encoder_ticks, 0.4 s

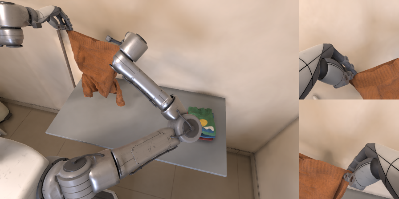R joints 61 62 -23 124 65 -80 79, 648 -187 581, 21 52 -83, 98 -8 19, 0, tips 19 50 131, 18 64 136, 5 58 134, -11 55 132. L joints 110 65 -78 121 61 -66 86, 649 62 649, 37 -20 -91, -90 14 -40, 0, tips 20 -55 130, 27 -59 136, 6 -59 136, -11 -51 132. Torso joints 893. Base. Camera -5 -466 1104, 60 13 -79, 23 -97 1
2743,2755,1787,3455,2784,1142,2945,0,19,50,131,18,64,136,5,58,134,-11,55,132,3305,2787,1165,3430,2741,1301,3032,0,20,-55,130,27,-59,136,6,-59,136,-11,-51,132,893,0,0,2048

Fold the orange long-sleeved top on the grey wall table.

2843,2770,1761,3400,2850,1098,2798,0,21,74,118,22,40,126,6,50,130,-11,54,132,3316,2776,1172,3393,2830,1295,2993,0,22,-77,117,21,-39,126,6,-47,130,-11,-52,132,893,0,0,2048
